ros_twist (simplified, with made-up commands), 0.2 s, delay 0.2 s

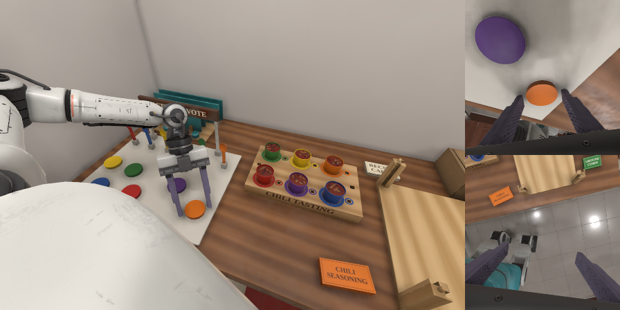R 300 -250 386, 0 0 -100, 0 -100 0, 128. L 298 356 28, -22 -41 -88, 88 -47 0, 72. Base. Head 43 42. Camera 131 56 526, 54 50 -67, 68 -74 0

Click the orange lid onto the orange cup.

right_twist: {linear: {x: 0.000, y: 0.000, z: 0.000}, angular: {x: 0.00, y: 0.00, z: 0.00}}
right_gripper: {position: 0.128}
left_twist: {linear: {x: 0.000, y: 0.001, z: -0.005}, angular: {x: 0.00, y: 0.00, z: 0.00}}
left_gripper: {position: 0.052}
cmd_vel: {linear: {x: 0.000, y: 0.000}, angular: {z: 0.00}}
head: {pan: 0.00, tilt: 0.00}
